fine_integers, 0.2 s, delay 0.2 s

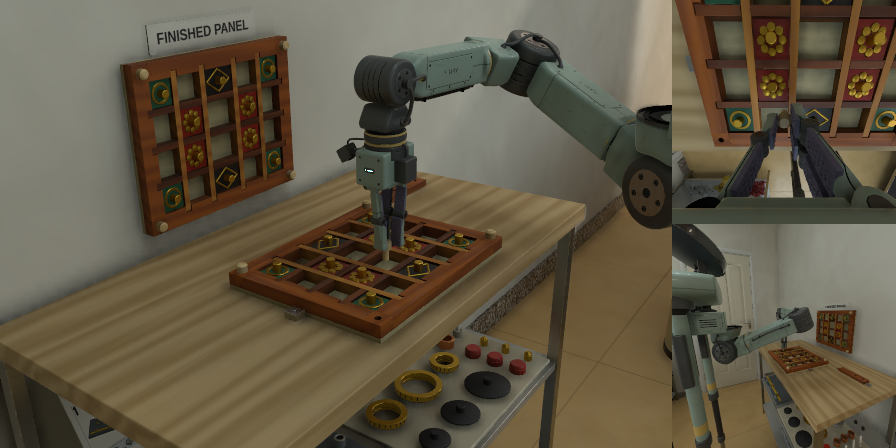R 591 212 98, 1 -1 -100, -1 -100 1, 16. Base. Camera 7 1084 548, 57 -73 -38, -79 -61 -3
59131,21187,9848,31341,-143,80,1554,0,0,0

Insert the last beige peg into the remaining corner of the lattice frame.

54293,30077,9750,31407,-143,53,0,13,13,0
